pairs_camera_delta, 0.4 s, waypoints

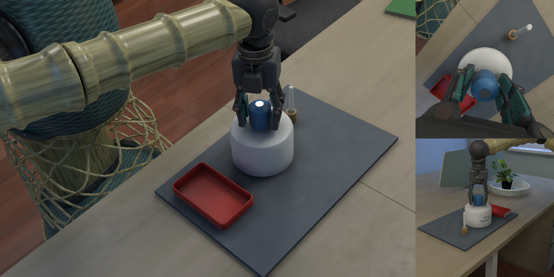R 104 -48 955, 13 70 70, 96 10 -27, 53. Camera 774, -12 -70 -70

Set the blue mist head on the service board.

position x=+0 y=+0 z=+0 rotation rx=+0.3 ry=+1.9 rz=+1.9 grip=-22
